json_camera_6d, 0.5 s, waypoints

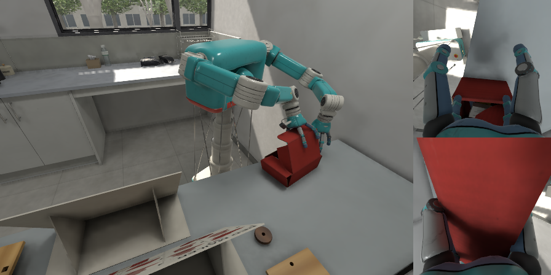R 423 17 835, 34 93 16, 21 -24 95, 93, tips 0 -60 124, 47 0 127, 0 46 127, -68 0 122. L 539 22 939, -5 83 56, 99 10 -6, 126, tips 0 73 123, 73 0 123, 0 -72 123, -72 0 123. Base. Camera 630, 0 -82 -57
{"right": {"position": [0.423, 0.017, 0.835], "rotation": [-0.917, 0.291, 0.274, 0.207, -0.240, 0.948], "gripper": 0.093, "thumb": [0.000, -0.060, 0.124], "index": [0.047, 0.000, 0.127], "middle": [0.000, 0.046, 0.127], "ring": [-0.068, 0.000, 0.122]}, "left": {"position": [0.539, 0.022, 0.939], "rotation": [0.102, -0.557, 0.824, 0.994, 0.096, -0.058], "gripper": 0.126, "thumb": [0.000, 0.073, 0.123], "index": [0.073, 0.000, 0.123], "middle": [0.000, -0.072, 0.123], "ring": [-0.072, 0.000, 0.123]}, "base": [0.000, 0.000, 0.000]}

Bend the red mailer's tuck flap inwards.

{"right": {"position": [0.424, 0.020, 0.835], "rotation": [-0.907, 0.311, 0.284, 0.223, -0.218, 0.950], "gripper": 0.066, "thumb": [0.000, -0.045, 0.126], "index": [0.033, 0.000, 0.127], "middle": [0.000, 0.033, 0.127], "ring": [-0.039, 0.000, 0.127]}, "left": {"position": [0.541, 0.024, 0.939], "rotation": [0.103, -0.557, 0.824, 0.994, 0.098, -0.058], "gripper": 0.116, "thumb": [0.000, 0.072, 0.123], "index": [0.073, 0.000, 0.123], "middle": [0.000, -0.061, 0.127], "ring": [-0.072, 0.000, 0.123]}, "base": [0.000, 0.000, 0.000]}
